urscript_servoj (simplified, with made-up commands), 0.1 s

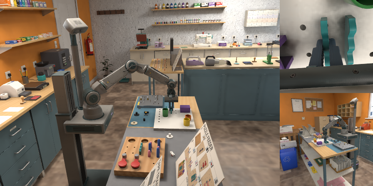R joints -33 57 -26 71 26 58 95, 662 208 42, 0 0 -100, -100 2 0, 9. Torso joints 532. Base. Camera 593 -1513 814, -10 94 -34, 99 9 -4
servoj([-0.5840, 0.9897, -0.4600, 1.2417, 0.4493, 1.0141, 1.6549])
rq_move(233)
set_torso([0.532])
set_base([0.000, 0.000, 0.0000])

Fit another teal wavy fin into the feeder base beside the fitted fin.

servoj([-0.5875, 0.9645, -0.4663, 1.2456, 0.4412, 1.0342, 1.6576])
rq_move(240)
set_base([0.000, 0.000, 0.0001])
